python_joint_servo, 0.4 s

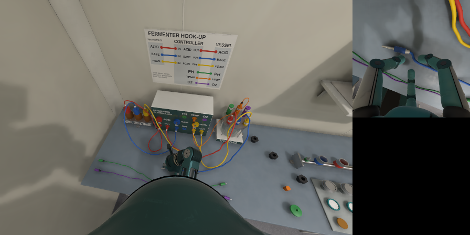R joints 16 -6 112 45 -107 95, 341 9 29, 1 5 -100, -14 -99 -5, 34, tips 0 -25 152, 22 13 153, -22 13 152. Torso joints 777. Base. Camera 105 -1 815, 61 -1 -79, -1 -100 0
arm.servo_j([0.283, -0.107, 1.955, 0.781, -1.867, 1.662])
arm.gripper.move(0.034)
arm.move_thumb(0.000, -0.025, 0.152)
arm.move_index(0.022, 0.013, 0.153)
arm.move_middle(-0.022, 0.013, 0.152)
torso.move(0.777)
base.move(0.000, 0.000, 0.000)

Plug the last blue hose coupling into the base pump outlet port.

arm.servo_j([0.253, -0.092, 1.947, 0.785, -1.906, 1.633])
arm.gripper.move(0.053)
arm.move_thumb(0.000, -0.037, 0.152)
arm.move_index(0.032, 0.019, 0.153)
arm.move_middle(-0.032, 0.019, 0.152)
